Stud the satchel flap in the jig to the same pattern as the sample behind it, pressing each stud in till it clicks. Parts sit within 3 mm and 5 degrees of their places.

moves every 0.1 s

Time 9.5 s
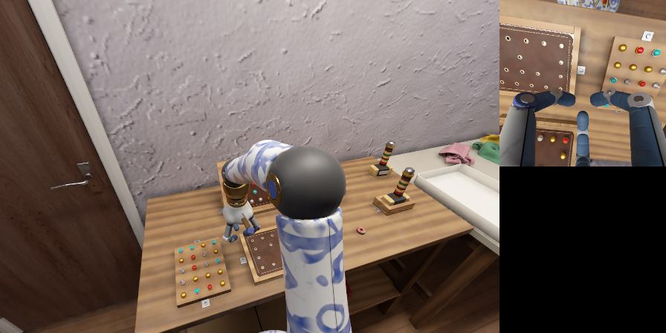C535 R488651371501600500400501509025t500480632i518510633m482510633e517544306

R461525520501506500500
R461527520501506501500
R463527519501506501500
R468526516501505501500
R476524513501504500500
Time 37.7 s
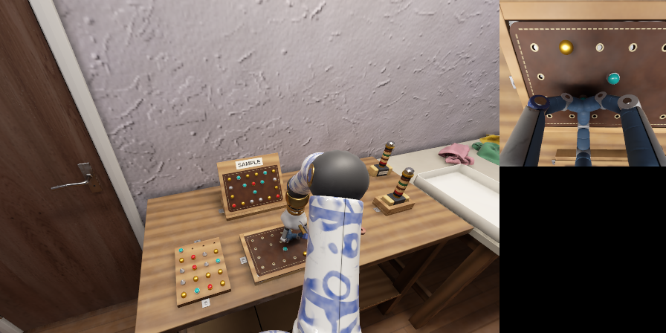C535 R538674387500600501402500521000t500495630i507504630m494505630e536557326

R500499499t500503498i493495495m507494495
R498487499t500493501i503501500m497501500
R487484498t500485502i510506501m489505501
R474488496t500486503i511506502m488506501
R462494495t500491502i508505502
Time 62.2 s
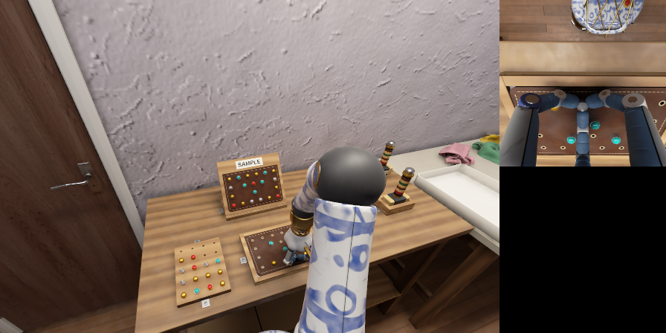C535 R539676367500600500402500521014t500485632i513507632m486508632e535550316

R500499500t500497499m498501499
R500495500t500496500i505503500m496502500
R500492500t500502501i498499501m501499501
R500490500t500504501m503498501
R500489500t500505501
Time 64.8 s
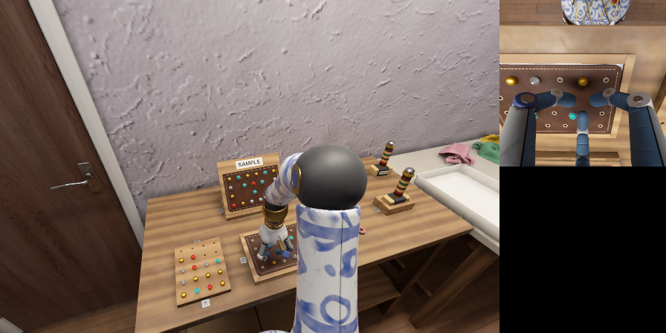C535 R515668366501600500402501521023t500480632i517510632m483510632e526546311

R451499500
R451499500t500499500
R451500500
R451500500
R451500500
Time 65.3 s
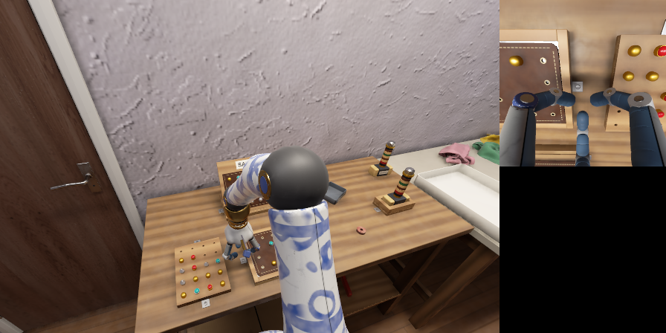C535 R487668366501600500402501521025t500479632i518510633m483510632e515548313

R451501500
R451501500
R451501499
R451501500
R453502501
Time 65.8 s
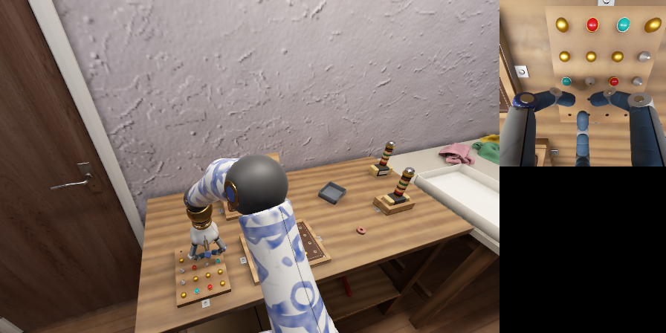C535 R463669366500600499402500521025t500479632i518510633m483510632e502554317

R460503500
R469503500
R483501500
R495500500
hold
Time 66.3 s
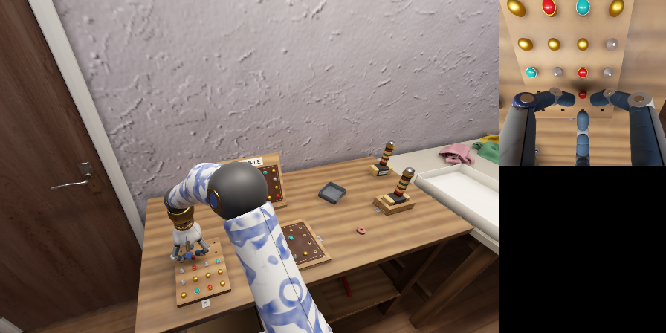C535 R449670365500600499402500521025t500479632i518510633m483510632e495559319

R501500500501500500500
R500500500
hold
R500501500
R500509500
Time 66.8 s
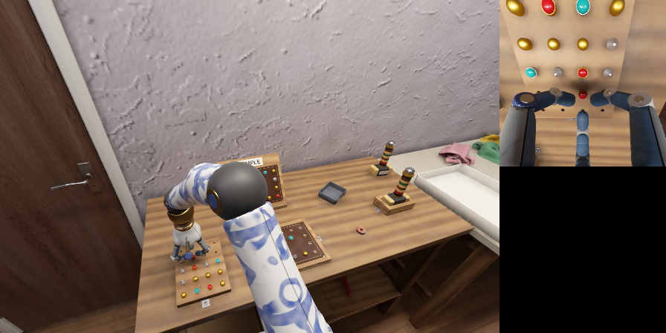C535 R449670365500600500402500521025t500479632i518510633m483510632e495559318

R500517500
R500517500
R501513500t500503500i498499500m502499500
R501507499t500505500i496497500m504498500
R500503500
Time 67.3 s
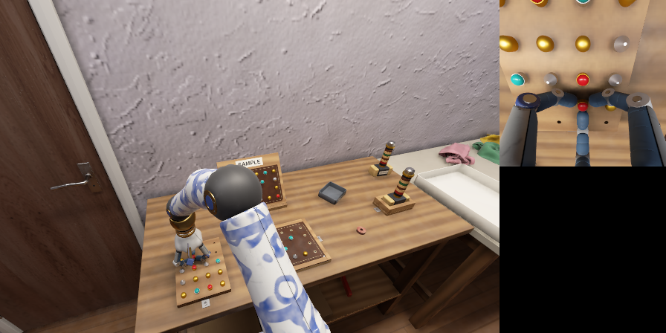C535 R449677365500600500402500521019t500483632i515509632m485509632e493562321

Rt500504500i496498500m504498500
Rt500504500i496498500m504498500
Ri496498500m504498500
Rt500500499i498499499m502499499
Rt500504497i494496495m506496495
Rt500507494i489494491m511493491
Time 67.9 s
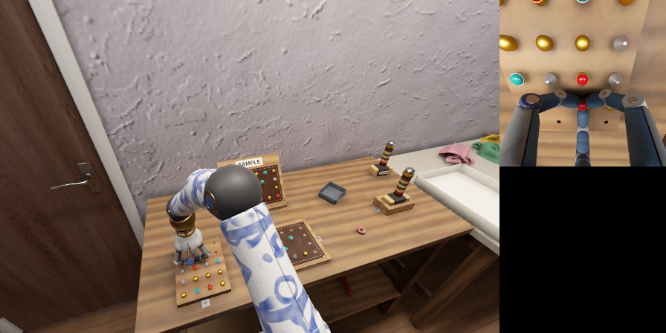C535 R449677365500600500402500521012t500486632i512507632m488507632e493562321

R500498500t500509494i488493491m512493491
R500493500
R500485500i489494492
R503480500
R514482500
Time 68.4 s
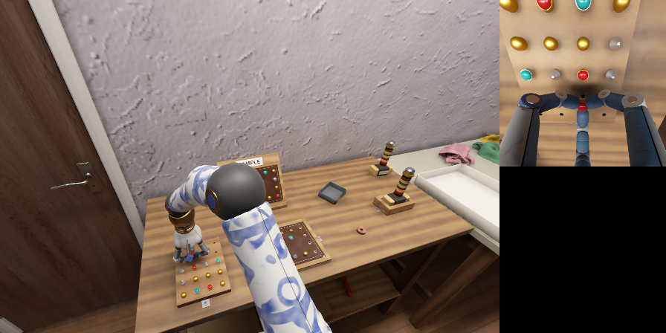C535 R449672365500600500402500521011t500487631i512506631m488507631e495559319

R527488501
R541493503499500500500
R550497503
R553498503
R553498503
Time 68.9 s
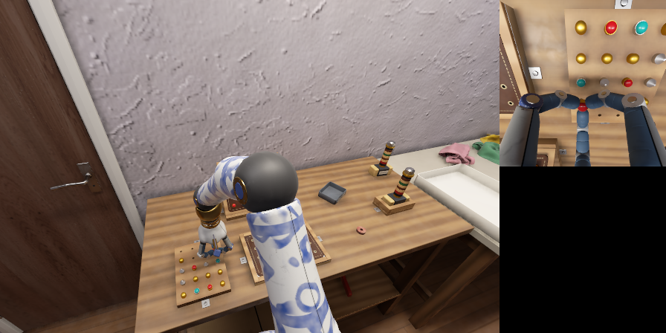C535 R472668367500600500402500521011t500487631i512506631m488507631e507552316

R553499503
R553499503
R554499503
R553500503
R553500503
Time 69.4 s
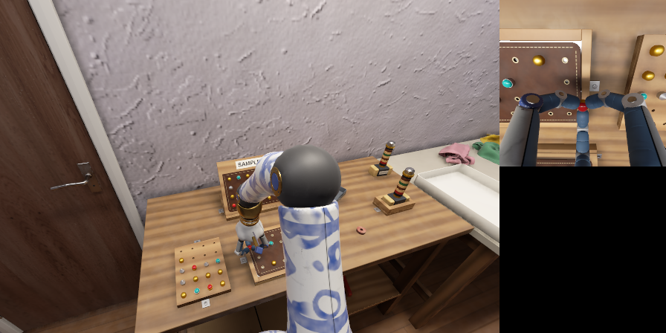C535 R499668369500600500402500521011t500487631i512506631m488507631e520548314

R553500503
R553500504500500500500
R553500503
R553501503
R552501503
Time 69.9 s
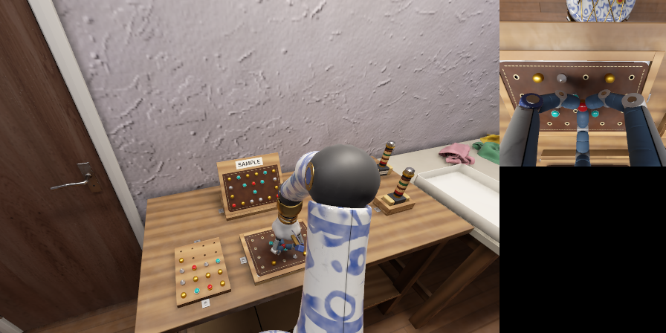C535 R528668371499600500402499521011t500487631i512506631m488507631e533548313

R552501504
R551501504
R544502502
R534503502
R518502501
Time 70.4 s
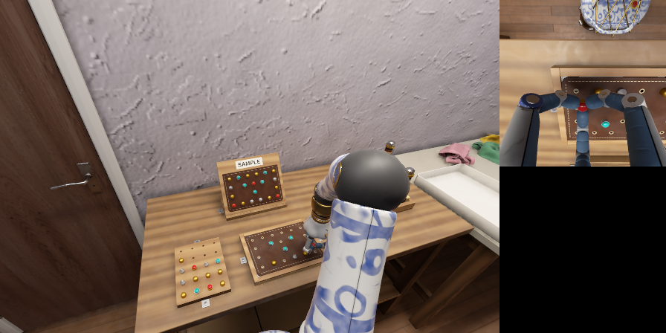C535 R556669373500600500402500521011t500487631i512506631m488507631e543551315

R506500500
R500499500
hold
hold
hold
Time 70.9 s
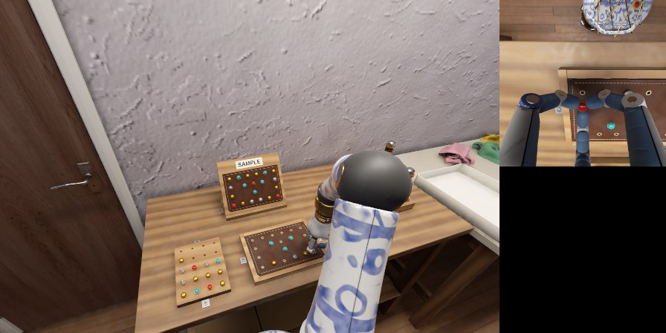C535 R558669373500600500402500521011t500487631i512506631m488507631e544551315

R500509500
R500518500
R500518500
R500513500
R500507499
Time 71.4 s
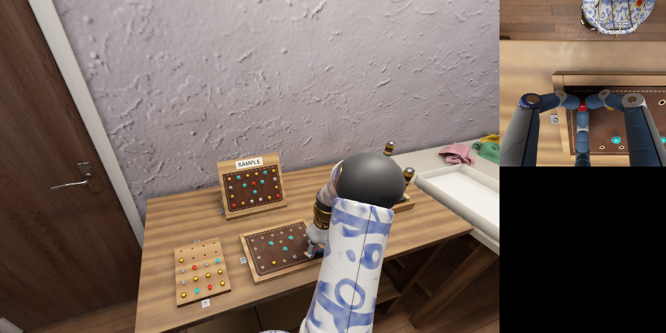C535 R558676373500600500402500521011t500486631i512506631m489507631e545554319

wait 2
R500500500t500504498i494497496m506496496
Rt500500501i499500500m501500500
Rt500499500i501500500m499500500
R500499500t500498500i501501500m499501500
Rt500498499i502501499m498501499
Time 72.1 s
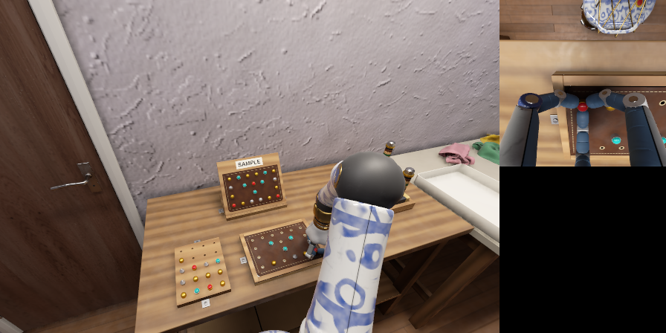C535 R558677373500600500402500521013t500485632i513507632m487507632e545554319

R500498500t500497500i502501500m498501500
R500495500t500497500i503502500m497502500
R500492500t500502501i499500501m501499501
R500491500t500505501i497499501m503498501
R500492500
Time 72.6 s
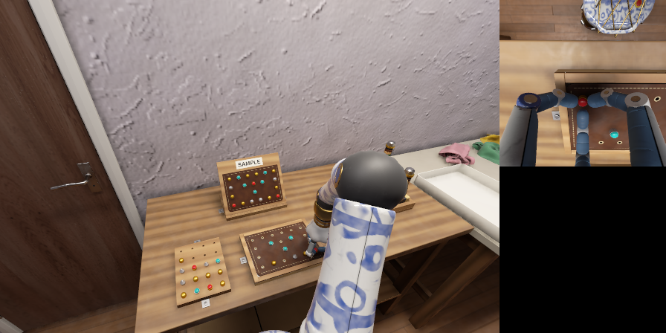C535 R558674373500600500402500521017t500483632i515508632m486508632e545553317

Rt500505500i496498500m504498500
Rt500504500i496498500m504498500
Rt500504500i496498500m504498500
Rt500504500i496498500m504498500
R500502500t500505500i496498500m504497500
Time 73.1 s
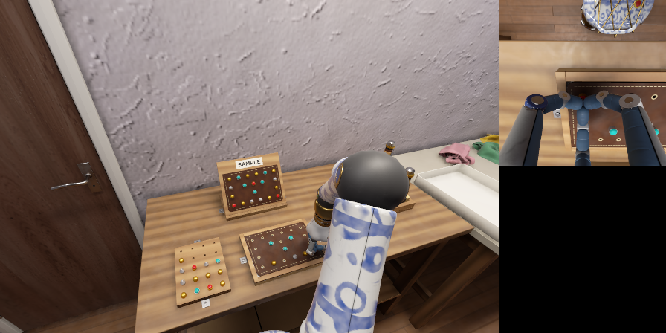C535 R558673373500600500402500521003t500491633i509505632m492505633e545552317

R500506500t500505500i496498500m504497500
R500511500i496497500m504498500
R500515499t500503498i496497497m504497497
R500516499t500506496i491494493m509494493
Rt500509494i486492490m513492490
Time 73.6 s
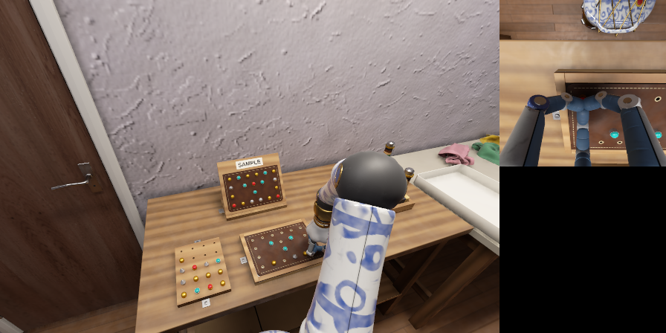C535 R558674374500600501402500521000t500494630i508504631m493504631e545553318

Rm514492491
hold
R500510500i487492492m513492492
R500499500t500503498i492495495m508495495
R498488499t500493501i502501500m497502500
R487484498t500486502i510506501m490506501
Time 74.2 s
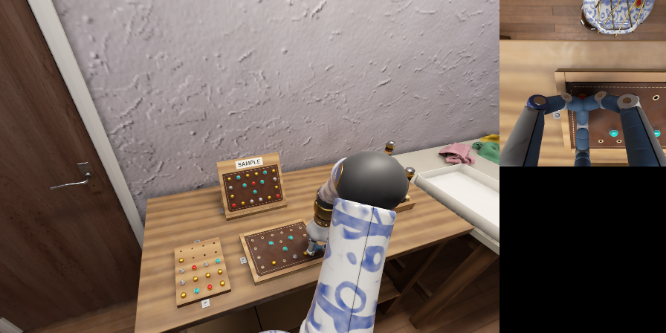C535 R558673373500600500402500521000t500494631i507504631m493503632e544552316

R473488497t500487502m489507501
R460494497i508505502
R452497497
R448498496
R447499496
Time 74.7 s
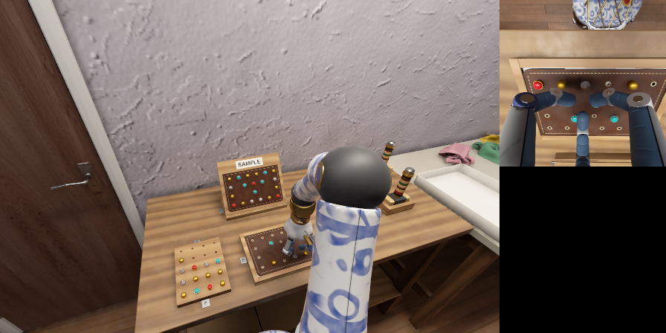C535 R538669371500600500402500521024t500480633i517510633m482510632e534548313

R448499496
R449499496
R448499496
R448500496
R448500496
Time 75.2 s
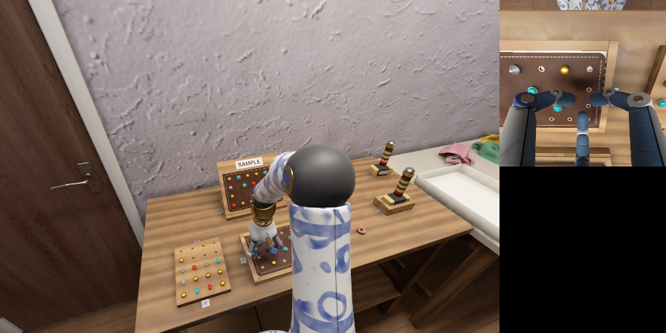C535 R506668368500600500402500521025t500480633i517510633m482510632e522548313

R448500496
R448500496
R448500496
R448500496e473507503
R448501496
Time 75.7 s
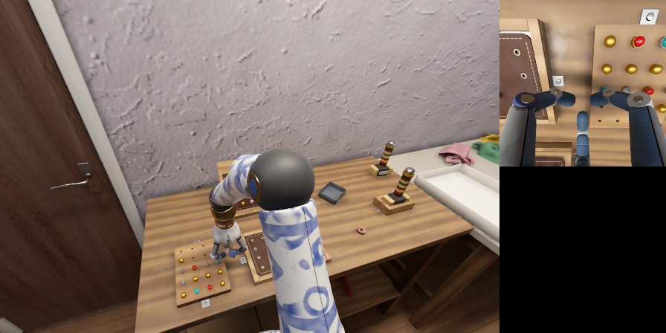C535 R477668366500600500402500521025t500480633i517510633m482510632e509551315

R448501496
R448501496
R448501496
R449502496
R457502497501500500500
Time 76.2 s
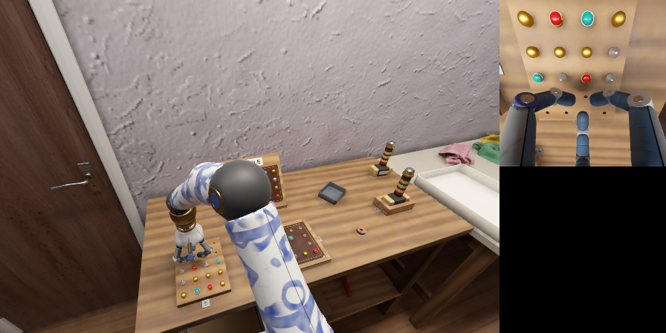C535 R448669363500600499402500521025t500480633i517510633m482510632e494558317

R467502498
R482502498
hold
hold
hold
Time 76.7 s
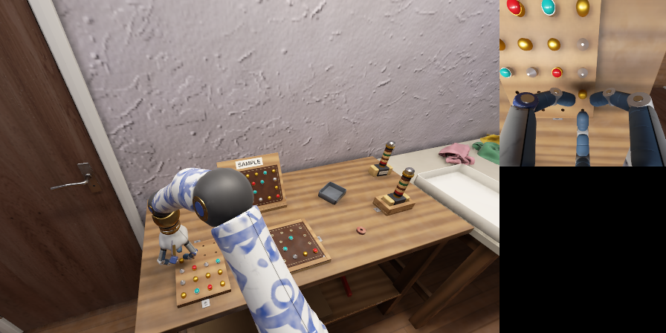C535 R439670362500600500402500521025t500480633i517510633m482510632e489561317

R500509500
R501518500
R501517500
R500512500t500503500i497499500m502499500
R500507500t500506500i495498500m504498500
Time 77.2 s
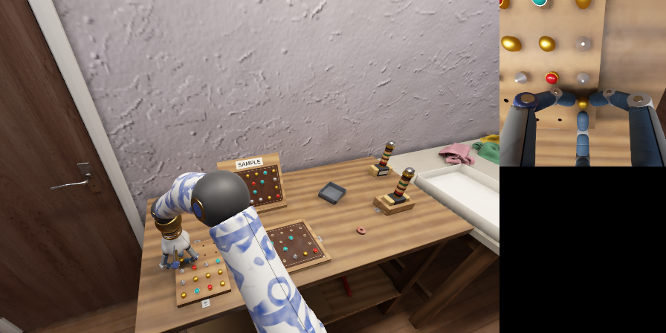C535 R439677362500600500402500521024t500480633i517510633m482510632e488564319

R500503500i495497500
Rt500504500i496497500m504498500
Rt500504500i496497500m504498500
Rt500501500i498499500m504497500
Rt500501498i497498498m502498498
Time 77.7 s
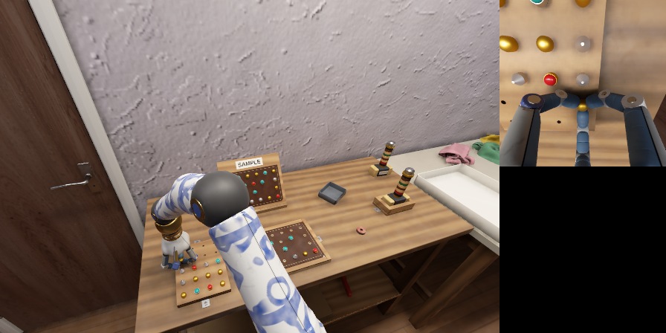C535 R439677362500600500402500521012t500486633i512507633m487508633e487564320

Rt500505496i492496494m507496494
Rt500509493i488493490m511494490
R500498500i488493491m512494491
R500493500
R500485500t500508495
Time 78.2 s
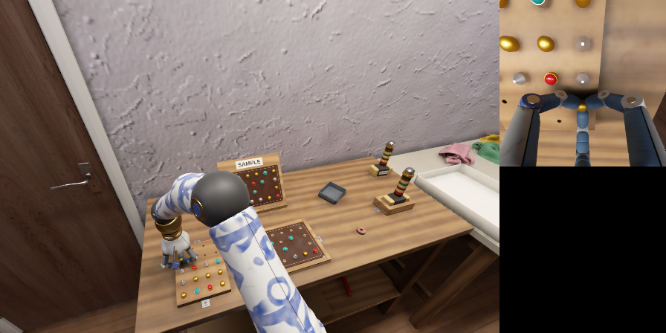C535 R439676362500600500402500521011t500487631i511506631m488507631e488563319

R503480500
R513482502
R526488504
R540494507
R548497508
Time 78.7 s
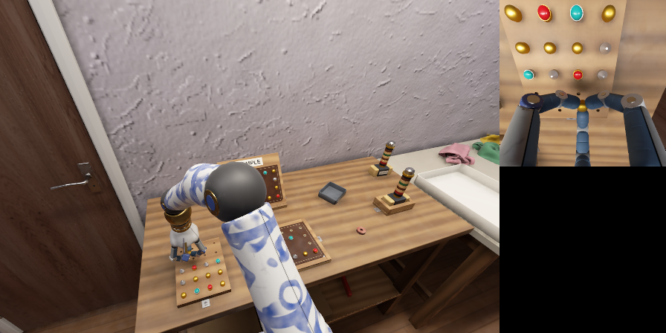C535 R450669364500600501402500521011t500487632i511506631m488507631e496557317

R551498508499500500500
R551498508
R552499508
R551499508
R551499508
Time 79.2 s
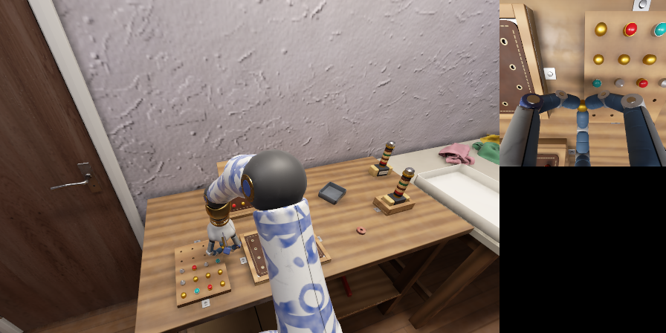C535 R478668369499600500402499521011t500487632i511506631m488507631e510551316

R551500508
R551500508
R550500508
R550500508
R551500509
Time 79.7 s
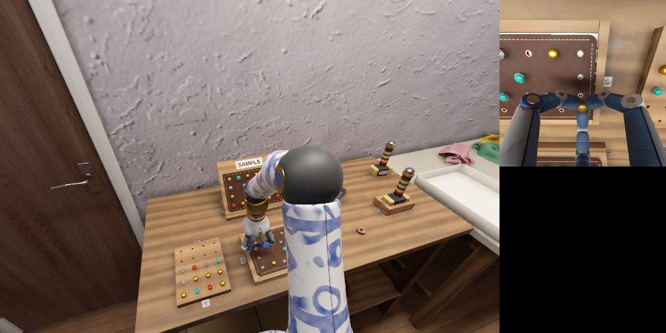C535 R504668373500600500402500521011t500487632i511506631m488507631e522550316

R551500508
R551500508500500500500
R551501508
R551501508
R550501509
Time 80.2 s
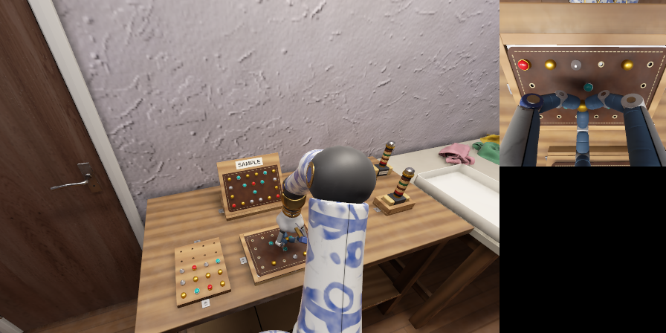C535 R535668379499600500402499521011t500487632i511506631m488507631e535551318

R549502508
R542502507
R532502505
R517501503
R505500501
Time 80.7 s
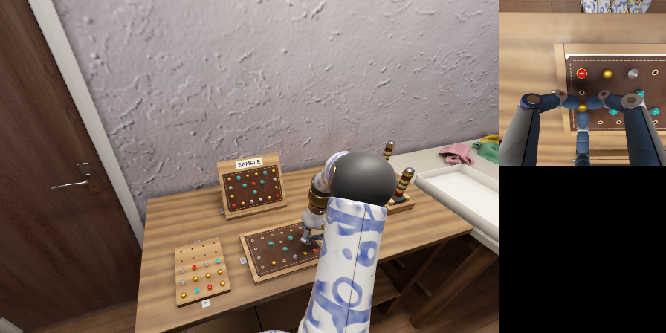C535 R555669382499600500402500521011t500487632i511506631m488507631e543555320

R500500500
hold
R500502500
R500509499
R500516499
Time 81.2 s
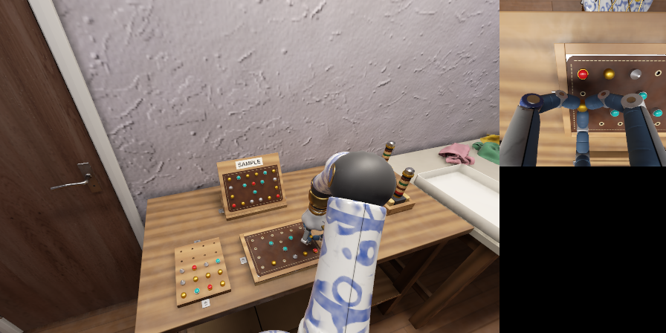C535 R555670382500600500402500521011t500487632i511506631m488507631e544555321

R500517499
R500513500
R500506500i489492491m511494492
R500501500
hold
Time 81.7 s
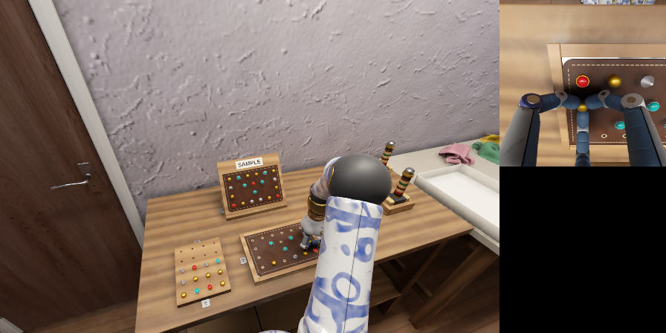C535 R555677382500600500402500521011t500487632i511506631m488507631e544558324

hold
Rt500504498i494496496m506497497
R500500500t500500499i499500500m501500500
Rt500499500i501500500m499500500
R500499500t500498500i501501500m499501500
Rt500498500i502501500m498501500
R500498500t500497500i502501500m498501500
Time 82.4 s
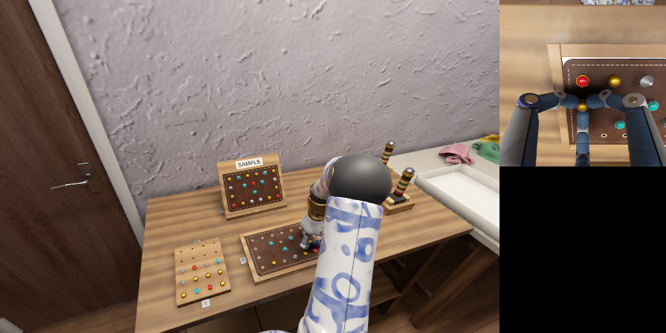C535 R555676382500600500402500521015t500484632i513507632m486508632e544557324

R500495500t500496500i505503500m496502500
R500493500t500503501i498499501m502499501
R500492500t500505501
R500492500
Rt500505500i495497500m505497500
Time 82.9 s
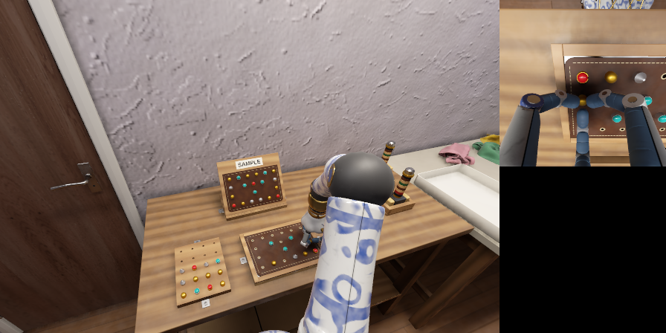C535 R555673382500600500402500521012t500487633i512507633m487508633e544556322

Rt500505500i495497500m505497500
Ri495497500m505497500
Rt500505500i495497500m505497500
R500502500t500505500i495497500m505497500
R500506500t500501499i498499498m502499499
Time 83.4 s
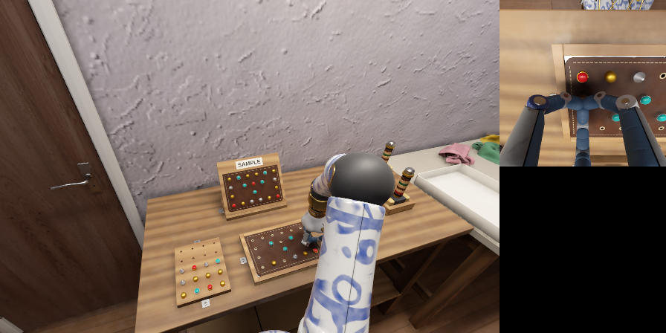C535 R555673382500600500402500521000t500493634i507504634m493504634e544556322

R500511500t500503497i495497496m505497496
R500516500t500505497i493496495m507496495
R500515500t500509496i488493493m511494493
R501514500t500511495i484491490m515492490
Rt500510495
hold
R501511500t500509495m514492491
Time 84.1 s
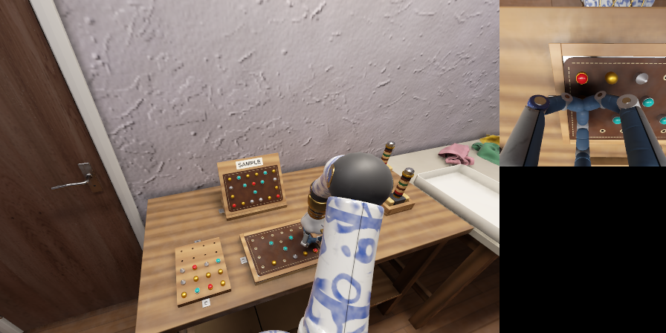C535 R555674383500600501402500521000t500495630i507504631m493504631e544557324

R501500500t500504497i490495494m509495494
R499489500t500493500i502502499m498501499
R489485497t500486502i510507500m490506500
R476487494t500487502i511507501m489507501
R464494492
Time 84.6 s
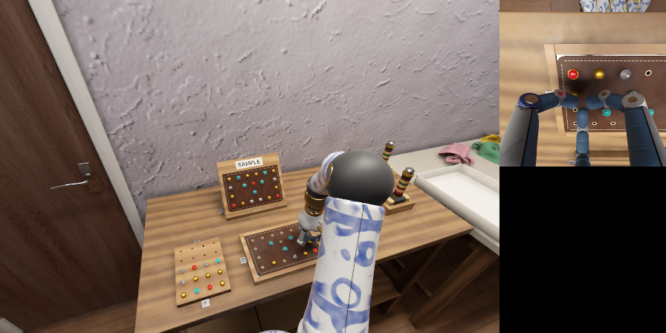C535 R550669381500600500402500521017t500483633i514508632m486508632e541553320

R457497490t500497500
R454498489
R454498489
R454499490
R454499490
